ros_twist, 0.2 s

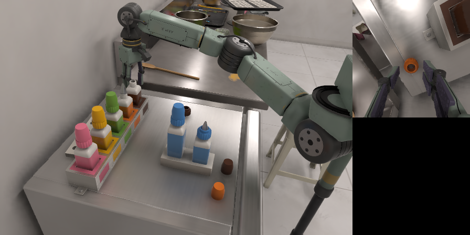R 832 -241 51, -1 0 -100, 45 89 0, 49. Base. Camera 466 581 538, 19 -79 -58, -96 -26 5

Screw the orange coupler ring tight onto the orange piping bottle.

twist: {linear: {x: 0.000, y: -0.002, z: -0.003}, angular: {x: -0.02, y: -0.02, z: 0.01}}
gripper: {position: 0.049}
cmd_vel: {linear: {x: 0.000, y: 0.000}, angular: {z: 0.00}}
